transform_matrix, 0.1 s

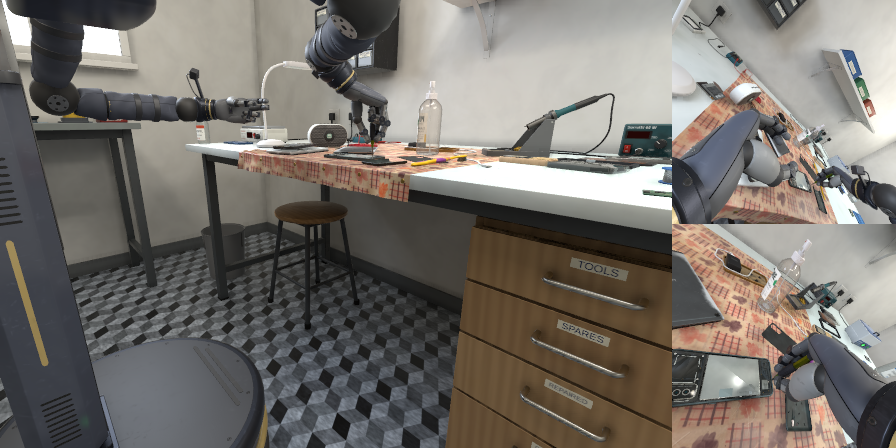R 572 -133 818, 14 -4 -99, 92 -37 15, 3, tips 15 38 124, 24 56 125, 6 56 124, -10 41 57, -21 40 52. L 470 230 905, 29 -96 0, -96 -29 0, 35, tips 15 -22 124, 24 -72 125, 6 -72 125, -10 -40 66, -22 -39 59. Base. Camera -69 -724 856, 63 72 -29, 75 -66 0
right matrix: 0.373 0.917 0.142 0.572 0.928 -0.372 -0.036 -0.133 0.020 0.145 -0.989 0.818; gripper: 0.003; thumb: 0.015 0.038 0.124; index: 0.024 0.056 0.125; middle: 0.006 0.056 0.124; ring: -0.010 0.041 0.057; little: -0.021 0.040 0.052
left matrix: -0.004 -0.957 0.289 0.470 0.000 -0.289 -0.957 0.230 1.000 -0.003 0.001 0.905; gripper: 0.035; thumb: 0.015 -0.022 0.124; index: 0.024 -0.072 0.125; middle: 0.006 -0.072 0.125; ring: -0.010 -0.040 0.066; little: -0.022 -0.039 0.059
base: 0.000 0.000 0.000

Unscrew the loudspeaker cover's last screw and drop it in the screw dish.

right matrix: 0.193 0.972 0.137 0.571 0.981 -0.193 -0.009 -0.135 0.017 0.136 -0.991 0.810; gripper: 0.000; thumb: 0.017 0.053 0.117; index: 0.022 0.048 0.121; middle: 0.005 0.050 0.121; ring: -0.010 0.042 0.057; little: -0.021 0.041 0.052
left matrix: -0.002 -0.957 0.289 0.471 0.000 -0.289 -0.957 0.230 1.000 -0.002 0.000 0.904; thumb: 0.016 -0.022 0.124; index: 0.024 -0.071 0.125; little: -0.021 -0.039 0.059
